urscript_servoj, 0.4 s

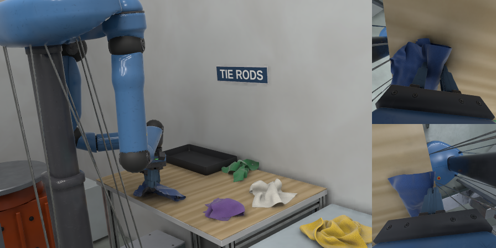R joints -45 -17 117 7 -106 -42, 221 -40 949, -16 0 -99, -99 2 16, 2. L joints -26 -15 103 0 -87 -65, 311 104 877, 0 0 -100, 100 0 0, 34. Torso joints 845. Base. Camera -632 -1452 1544, 58 78 -22, 79 -61 -9
servoj([-0.7819, -0.2972, 2.0401, 0.1177, -1.8520, -0.7402]) # right
rq_move(249) # right
servoj([-0.4487, -0.2686, 1.7996, -0.0002, -1.5267, -1.1267]) # left
rq_move(163) # left
set_torso([0.845])
set_base([0.000, 0.000, 0.0000])

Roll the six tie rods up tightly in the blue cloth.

servoj([-0.7710, -0.2997, 2.0614, 0.1508, -1.9079, -0.7442]) # right
rq_move(246) # right
servoj([-0.4490, -0.2690, 1.7945, -0.0007, -1.5193, -1.1269]) # left
rq_move(175) # left
